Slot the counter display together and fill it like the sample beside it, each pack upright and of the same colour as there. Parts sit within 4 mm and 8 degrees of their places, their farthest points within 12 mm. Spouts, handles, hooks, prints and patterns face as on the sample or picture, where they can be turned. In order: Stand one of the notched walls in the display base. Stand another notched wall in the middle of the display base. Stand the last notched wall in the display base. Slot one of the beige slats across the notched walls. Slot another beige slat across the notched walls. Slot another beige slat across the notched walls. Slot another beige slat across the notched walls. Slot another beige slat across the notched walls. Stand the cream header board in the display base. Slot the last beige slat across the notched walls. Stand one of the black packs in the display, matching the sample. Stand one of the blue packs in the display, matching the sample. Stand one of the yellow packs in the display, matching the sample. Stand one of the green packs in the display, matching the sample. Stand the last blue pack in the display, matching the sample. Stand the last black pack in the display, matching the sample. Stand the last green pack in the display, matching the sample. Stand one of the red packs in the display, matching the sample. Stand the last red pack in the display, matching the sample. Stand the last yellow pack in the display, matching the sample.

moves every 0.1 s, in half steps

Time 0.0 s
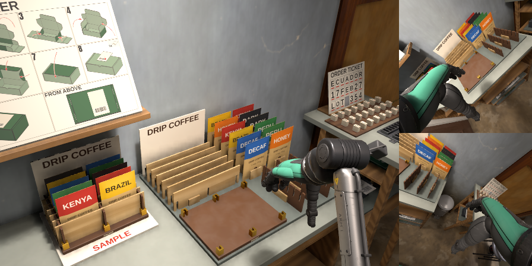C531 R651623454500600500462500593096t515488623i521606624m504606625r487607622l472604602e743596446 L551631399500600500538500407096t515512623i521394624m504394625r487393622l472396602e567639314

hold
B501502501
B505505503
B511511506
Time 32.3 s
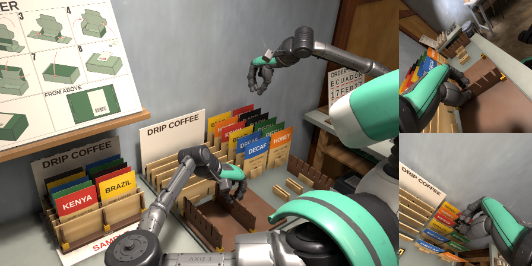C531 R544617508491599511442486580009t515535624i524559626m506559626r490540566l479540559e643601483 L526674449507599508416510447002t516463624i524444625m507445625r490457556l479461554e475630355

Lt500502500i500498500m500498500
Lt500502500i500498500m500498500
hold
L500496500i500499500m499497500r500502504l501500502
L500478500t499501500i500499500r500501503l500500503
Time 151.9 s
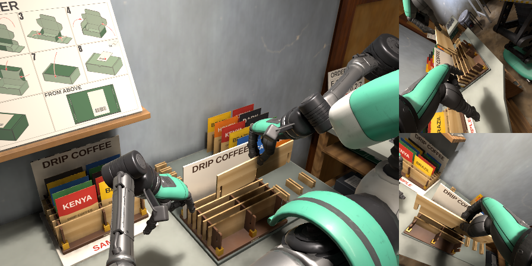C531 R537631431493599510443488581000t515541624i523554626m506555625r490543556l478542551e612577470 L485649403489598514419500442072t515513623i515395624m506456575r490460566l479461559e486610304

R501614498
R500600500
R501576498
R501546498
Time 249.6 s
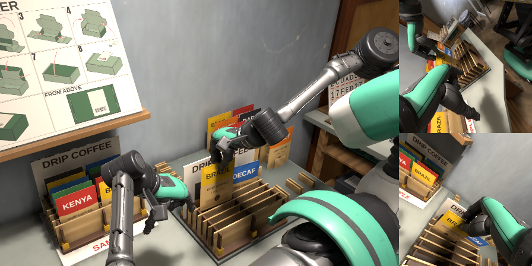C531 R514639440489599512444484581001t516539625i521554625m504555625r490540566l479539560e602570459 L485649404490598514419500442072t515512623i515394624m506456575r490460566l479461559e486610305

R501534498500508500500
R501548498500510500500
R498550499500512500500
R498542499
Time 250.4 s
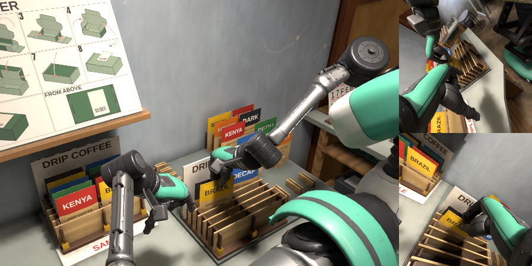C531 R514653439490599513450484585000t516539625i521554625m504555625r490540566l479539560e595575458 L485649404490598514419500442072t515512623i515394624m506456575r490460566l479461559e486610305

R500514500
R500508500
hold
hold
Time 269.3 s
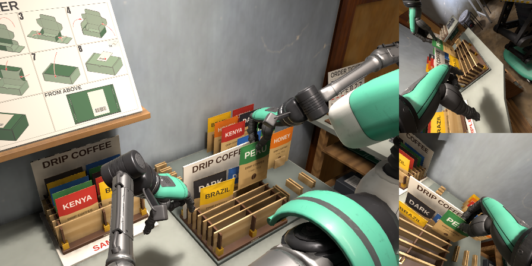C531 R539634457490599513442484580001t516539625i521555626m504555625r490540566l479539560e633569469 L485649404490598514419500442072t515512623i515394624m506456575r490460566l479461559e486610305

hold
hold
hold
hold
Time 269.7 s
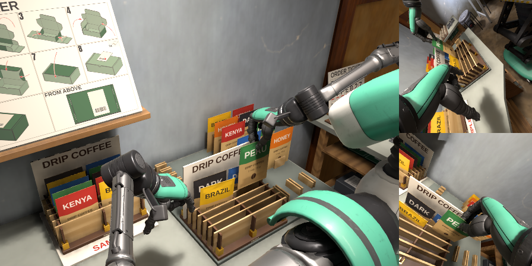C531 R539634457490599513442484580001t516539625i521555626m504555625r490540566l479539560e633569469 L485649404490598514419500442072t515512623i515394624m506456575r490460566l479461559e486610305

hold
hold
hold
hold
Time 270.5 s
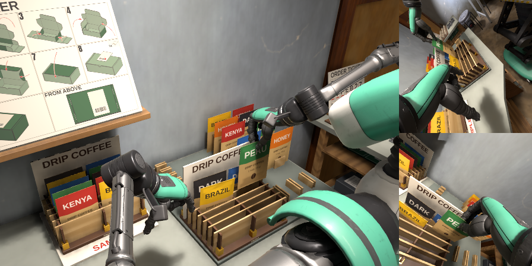C531 R539634457490599513442484580001t516539625i521555626m504555625r490540566l479539560e633569469 L485649404490598514419500442072t515512623i515394624m506456575r490460566l479461559e486610305

hold
hold
hold
hold
hold
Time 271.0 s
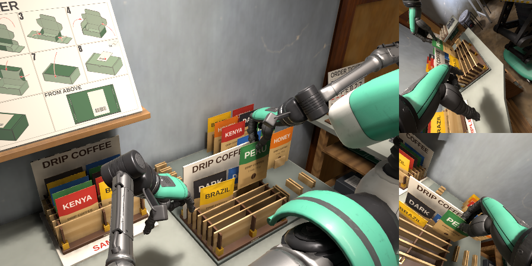C531 R539634457490599513442484580001t516539625i521555626m504555625r490540566l479539560e633569469 L485649404490598514419500442072t515512623i515394624m506456575r490460566l479461559e486610305

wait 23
R500500500
R500502500
R498504499
R497504498499500502500
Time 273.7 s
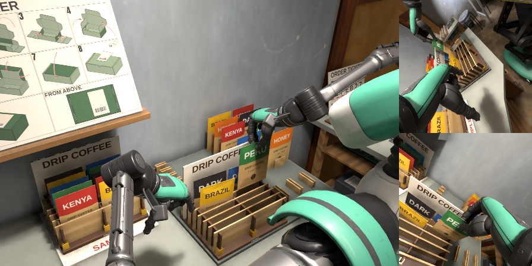C531 R539635457490599513442484580001t516539625i521555626m504555625r490540566l479539560e632569469 L485649404490598514419500442072t515512623i515394624m506456575r490460566l479461559e486610305

R495504496
R495506496499500502500
R495508496499500502500
R495508496
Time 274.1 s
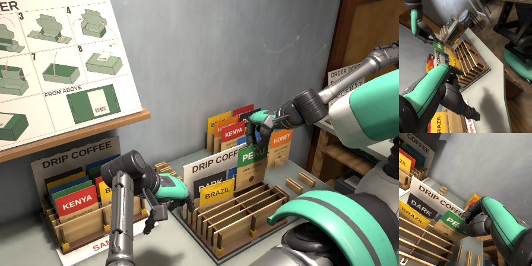C531 R538636456489599512443484580001t516539625i521555626m504555625r490540566l479539560e631569469 L485649404490598514419500442072t515512623i515394624m506456575r490460566l479461559e486610305

R497510498499500502500
R497510498
R498508499
R498508499
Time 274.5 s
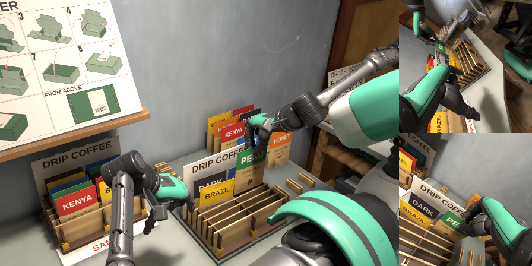C531 R537638456489599511443484580001t516539625i521555626m504555625r490540566l479539560e630570470 L485649404490598514419500442072t515512623i515394624m506456575r490460566l479461559e486610305

hold
R501506498
R501504498
hold
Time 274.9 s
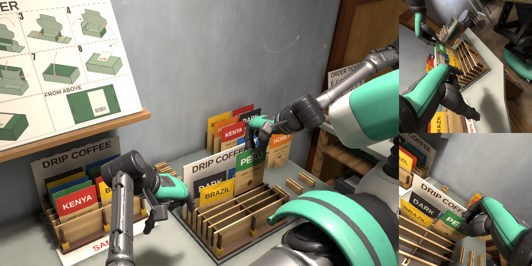C531 R537639456489599511443484580001t516539625i521555626m504555625r490540566l479539560e629570470 L485649404490598514419500442072t515512623i515394624m506456575r490460566l479461559e486610305

R500500500
hold
hold
hold
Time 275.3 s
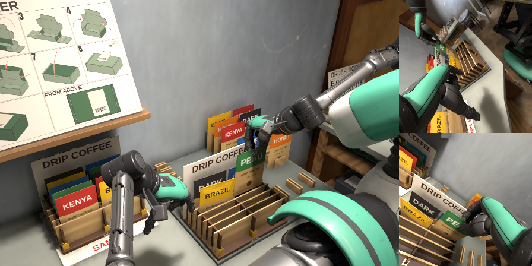C531 R537639456489599511443484580001t516539625i521555626m504555625r490540566l479539560e629570470 L485649404490598514419500442072t515512623i515394624m506456575r490460566l479461559e486610305

hold
hold
hold
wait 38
R501516498499504502500
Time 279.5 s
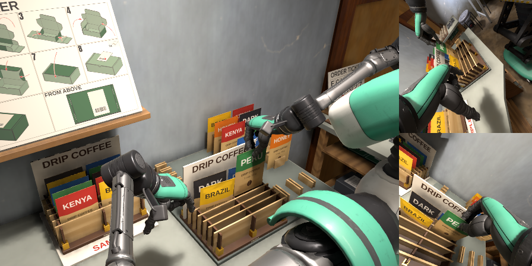C531 R537639456489599511443484580001t516539625i521555626m504555625r490540566l479539560e629570470 L485649404490598514419500442072t515512623i515394624m506456575r490460566l479461559e486610305

R503534500498510503500
R501548498499514502500
R500550497500514500500
R498542499502510501500
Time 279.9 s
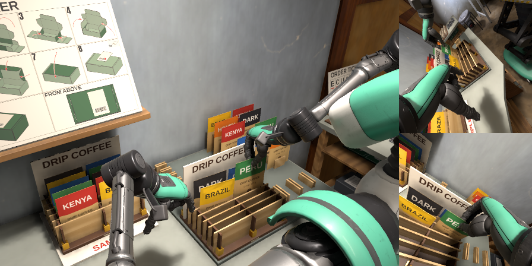C531 R538648455489599511449484585001t516539625i521555626m504555625r490540566l479539560e624572471 L485649404490598514419500442072t515512623i515394624m506456575r490460566l479461559e486610305

R500534500e481504499
R500524500
R500516500
R500514500
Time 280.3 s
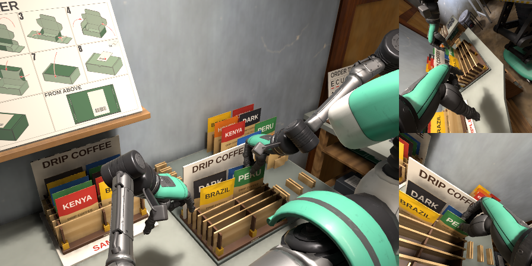C531 R537653455488599512451484586001t516539625i521555626m504555625r490540566l479539560e621574470 L485649404490598514419500442072t515512623i515394624m506456575r490460566l479461559e486610305

R501514498
hold
hold
R500500500
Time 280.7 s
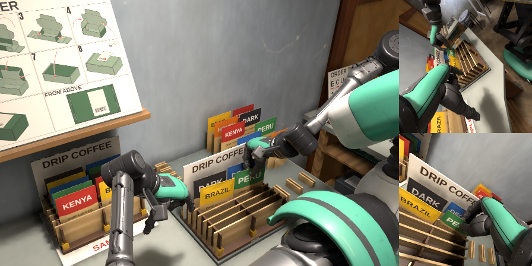C531 R537655455488599512451484586001t516539625i521555626m504555625r490540566l479539560e620574471 L485649404490598514419500442072t515512623i515394624m506456575r490460566l479461559e486610305

hold
hold
Rt500498499i500502500m500502500
hold
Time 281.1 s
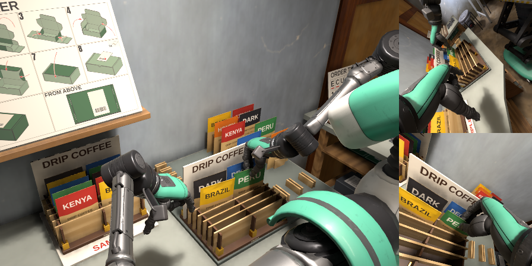C531 R537655455488599512451484586001t516539625i521555626m504555625r490540566l479539560e620574471 L485649404490598514419500442072t515512623i515394624m506456575r490460566l479461559e486610305

Ri500502500
Rt499496500
hold
hold
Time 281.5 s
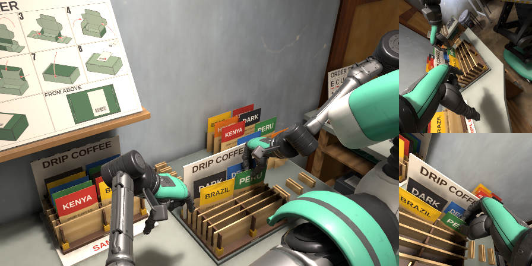C531 R537655455488599512451484586007t515535624i521557626m504557626r490540566l479539560e620574471 L485649404490598514419500442072t515512623i515394624m506456575r490460566l479461559e486610305

hold
hold
hold
R500492500
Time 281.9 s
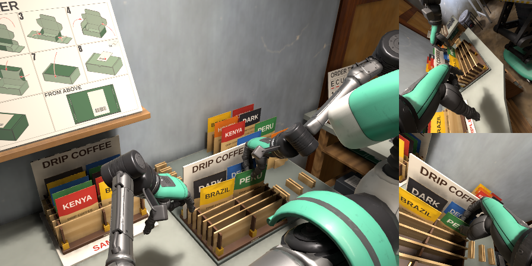C531 R537655455488599512451484586007t515534624i521557626m504557626r490540566l479539560e620574471 L485649404490598514419500442072t515512623i515394624m506456575r490460566l479461559e486610305

R500482500
R500470500
R502460501
R502450504
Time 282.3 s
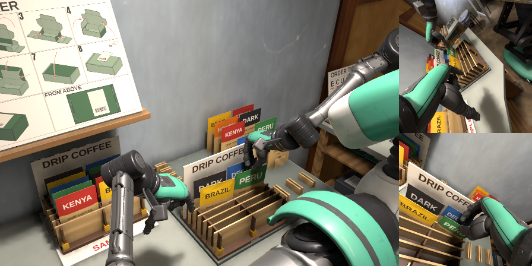C531 R537650455488599512451484586007t515534624i521557626m504557626r490540566l479539560e622573470 L485649404490598514419500442072t515512623i515394624m506456575r490460566l479461559e486610305

R501444508498500499500
R502442521498498499500
R505444538
R508456560501496498500
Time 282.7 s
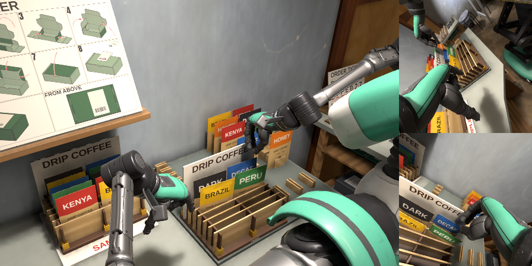C531 R538638461489599511450484585007t515534624i521557626m504557626r490540566l479539560e630571470 L485649404490598514419500442072t515512623i515394624m506456575r490460566l479461559e486610305

R508472580501494498500
R510490596501494498500e549520514
R509500603501494498500
R509504603503494500500
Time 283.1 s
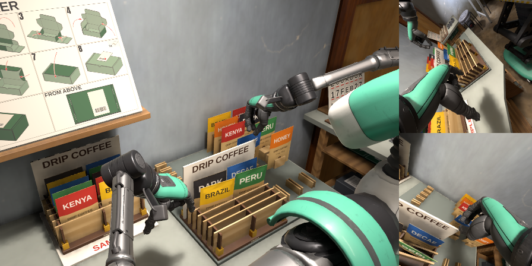C531 R539635478489599512447485583007t515534624i521557626m504557626r490540566l479539560e640574473 L485649404490598514419500442072t515512623i515394624m506456575r490460566l479461559e486610305

R510506601503494500500
R512514600503494500500
R511526597504496498500
R508548577503496500500
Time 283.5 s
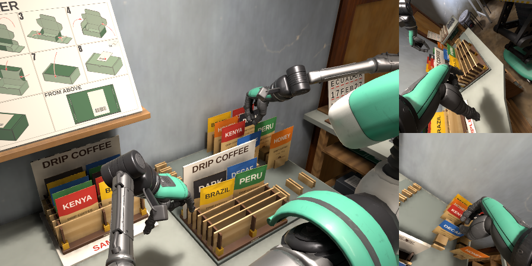C531 R541640501490599513443484580007t515534624i521557626m504557626r490540566l479539560e645581476 L485649404490598514419500442072t515512623i515394624m506456575r490460566l479461559e486610305

R506566554e501528513
R503568527500498500500e495522511
R500554510
R500528500
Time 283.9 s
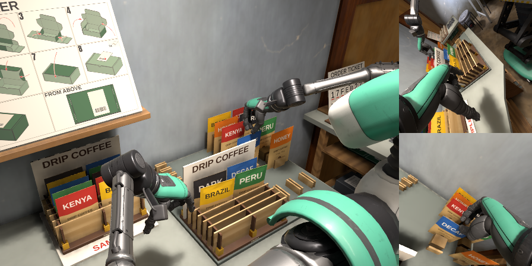C531 R542652506490599512442484580007t515534624i521557626m504557626r490540566l479539560e645586478 L485649404490598514419500442072t515512623i515394624m506456575r490460566l479461559e486610305

R501510498
hold
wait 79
R500502500m500501500
R500512500t500499500i502503500m502504500
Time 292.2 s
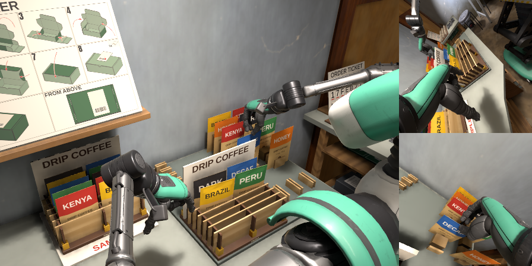C531 R542653506490599513442484580008t515534624i521557626m504557626r490540566l479539560e645587479 L485649404490598514419500442072t515512623i515394624m506456575r490460566l479461559e486610305

R500522500
R500528500i502503500
R500528500
R501518498
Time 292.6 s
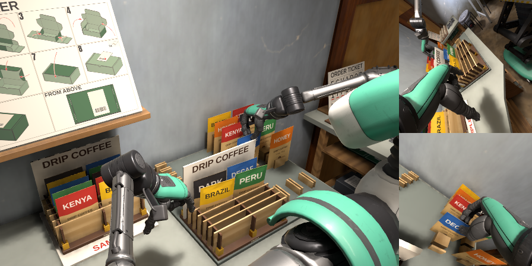C531 R542657506490599513442484580012t515533624i523560625m506561626r490540566l479539560e644589479 L485649404490598514419500442072t515512623i515394624m506456575r490460566l479461559e486610305

hold
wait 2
Rt500501500i499500500m499499500
Rt500503501i499498500m499497500
Ri499498500
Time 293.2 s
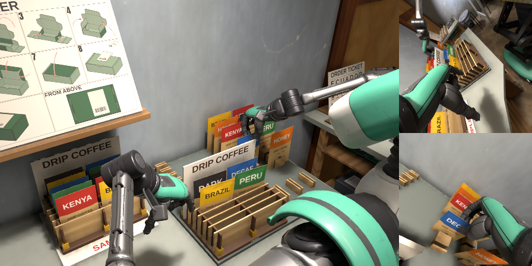C531 R542659506490599513442484580011t515534624i523560626m505560626r490540566l479539560e644589480 L485649404490598514419500442072t515512623i515394624m506456575r490460566l479461559e486610305

Rt500504500i499498500m499497500
Rt501504499i499498500m499497500
Ri499498500m499497500
Ri499498500
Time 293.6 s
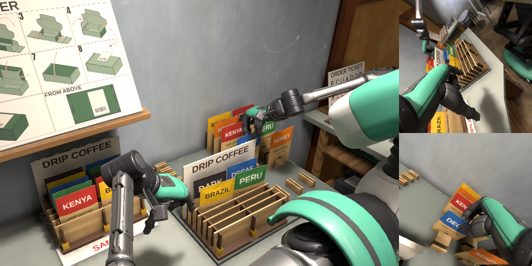C531 R542658506490599513442484580003t515539624i522557626m504556626r490540566l479539560e644589480 L485649404490598514419500442072t515512623i515394624m506456575r490460566l479461559e486610305

Ri499498500
Ri500498500
Ri500498500
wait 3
R500496500
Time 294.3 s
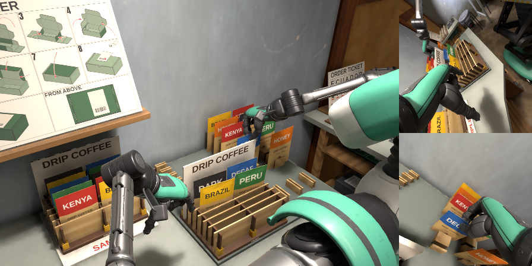C531 R542658506490599513442484580001t516539624i521554626m504555626r490540566l479539560e644589480 L485649404490598514419500442072t515512623i515394624m506456575r490460566l479461559e486610305

R500492500
R500482500
R502474501
R500462500
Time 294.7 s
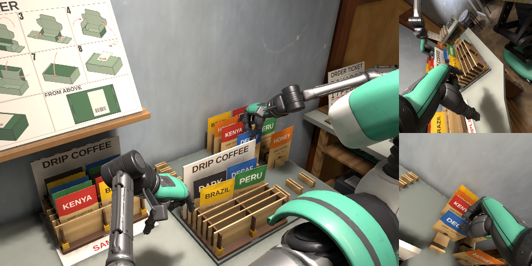C531 R542655506490599513442484580001t516539624i521554626m504555626r490540566l479539560e644588479 L485649404490598514419500442072t515512623i515394624m506456575r490460566l479461559e486610305

R500450500
R498434499e507472487
R500426497
R499418494
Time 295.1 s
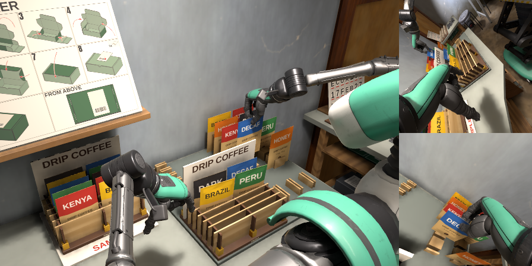C531 R542643506490599513442483580001t516539624i521554626m504555626r490540566l479539560e646583477 L485649404490598514419500442072t515512623i515394624m506456575r490460566l479461559e486610305

R497414490
R495410484
R490414476
R487420463e490464480
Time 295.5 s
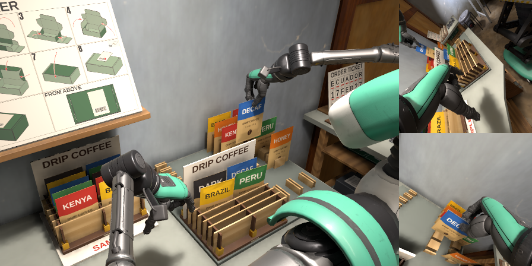C531 R540624502490599513442484580001t516539624i521554626m504555626r490540566l479539560e646578474 L485649404490598514419500442072t515512623i515394624m506456575r490460566l479461559e486610305

R484426451
R477432436
R474440427
R471448417
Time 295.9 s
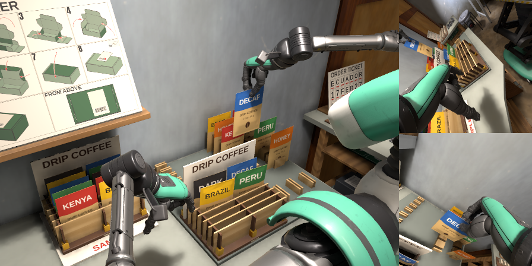C531 R536610489490599513442483580001t516539624i521554626m504555626r490540566l479539560e642571470 L485649404490598514419500442072t515512623i515394624m506456575r490460566l479461559e485610305

R469456410
R468460405e460458466
R466462404
R467462402
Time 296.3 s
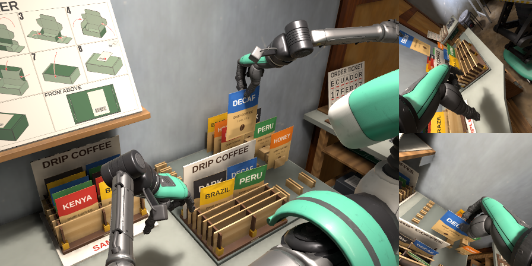C531 R529602470490599514442483580001t516539624i521554626m504555626r490540566l479539560e634563463 L485649404490598514419500442072t515512623i515394624m506456575r490460566l479461559e485610305

R467466402
R468474405
R468484408e444488474
R471500414e446494478
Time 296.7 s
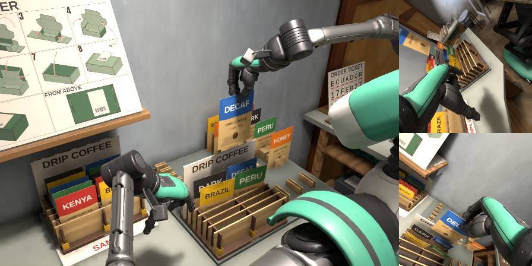C531 R523598450490599514442483580001t516539624i521554626m504555626r490540566l479539560e623558456 L485649404490598514419500442072t515512623i515394624m506456575r490460566l479461559e485610305

R474516424
R478536435
R483554448
R487572463
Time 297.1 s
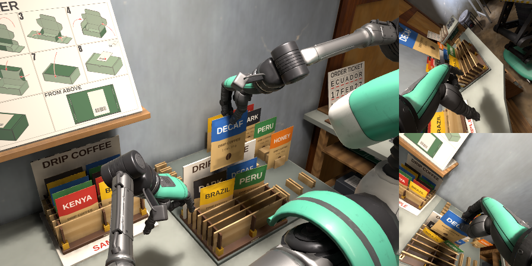C531 R519604439490599513442483580001t516539624i521554626m504555626r490540566l479539560e614557452 L485649404490598514419500442072t515512623i515394624m506456575r490460566l479461559e486610305

R490582476
R495588486
R497586493
R500578497
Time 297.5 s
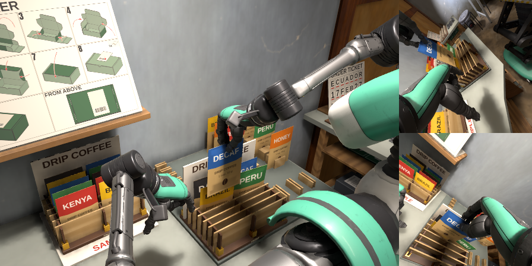C531 R517624435490599513442484580001t516539624i521554626m504555626r490540566l479539560e608560453 L485649404490598514419500442072t515512623i515394624m506456575r490460566l479461559e486610305

R501566498e482510501
R501548498
R500534500
R500522500
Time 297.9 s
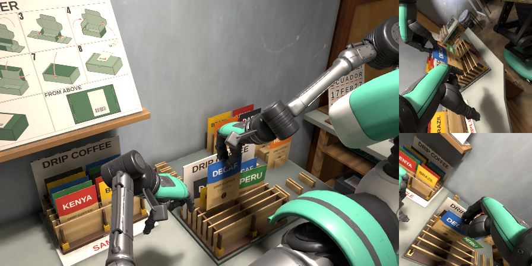C531 R517633435490599513442484580001t516539624i521554626m504555626r490540566l479539560e605562453 L485649404490598514419500442072t515512623i515394624m506456575r490460566l479461559e486610305

R500512500
hold
hold
hold
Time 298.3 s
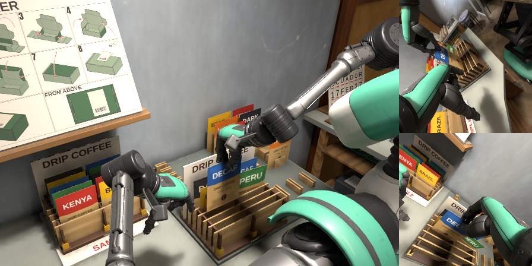C531 R517634435490599513442484580001t516539624i521554626m504555626r490540566l479539560e605562453 L485649404490598514419500442072t515512623i515394624m506456575r490460566l479461559e486610305

hold
hold
hold
hold
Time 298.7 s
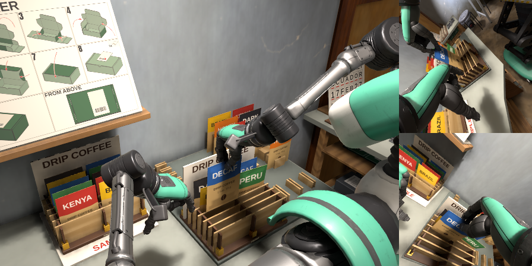C531 R517634435490599513442484580001t516539624i521554626m504555626r490540566l479539560e605562453 L485649404490598514419500442072t515512623i515394624m506456575r490460566l479461559e486610305

hold
hold
hold
hold
hold
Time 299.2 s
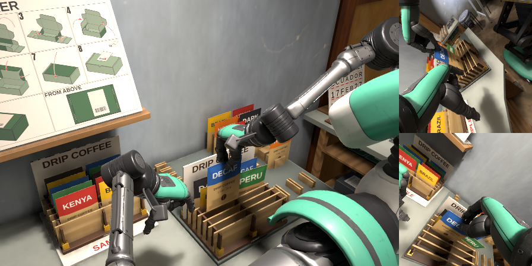C531 R517634435490599513442484580001t516539624i521554626m504555626r490540566l479539560e605562453 L485649404490598514419500442072t515512623i515394624m506456575r490460566l479461559e486610305

hold
hold
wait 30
R500500500
R500502500
